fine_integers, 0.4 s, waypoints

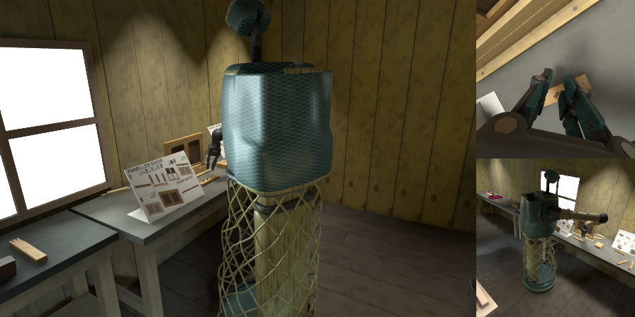R 696 -88 95, 18 23 -96, -37 -89 -28, 22. Base. Camera -1017 829 738, 79 -53 -29, -57 -82 -4
69616,-8785,9471,-28114,5783,-1983,2198,0,0,0

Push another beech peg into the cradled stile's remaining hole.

67567,-7641,9392,-27067,9192,3713,2200,7,0,2
